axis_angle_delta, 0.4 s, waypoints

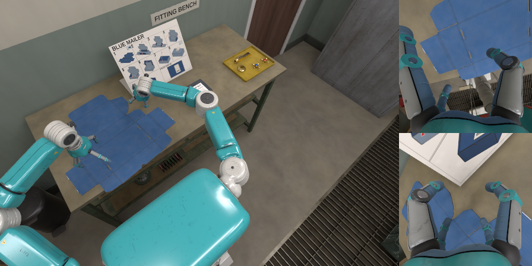R 709 -233 916, 54 1 -84, -84 0 -54, 96, tips 0 -56 123, 53 0 123, 0 53 123, -53 0 123. L 494 109 1010, 14 -8 -99, 50 -85 14, 95, tips 0 56 124, 96 0 108, 0 -53 124, -96 0 108. Base. Camera -71 19 1820, 39 -35 -85, -62 -78 3

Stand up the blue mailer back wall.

right position: 0.0 0.0 -0.5; rotation: -0.52 -0.69 0.51 0.4; gripper: 7.5; thumb: 0.0 1.2 0.0; index: -1.1 0.0 0.0; middle: 0.0 -1.1 0.0; ring: 1.1 0.0 0.0
left position: 7.2 4.5 -2.1; rotation: -0.20 -0.22 0.96 29.9; gripper: 7.5; thumb: 0.0 -1.1 0.0; index: 0.0 0.0 0.0; middle: 0.0 1.0 -0.1; ring: 0.0 0.0 0.0
base: 0.0 0.0 0.0
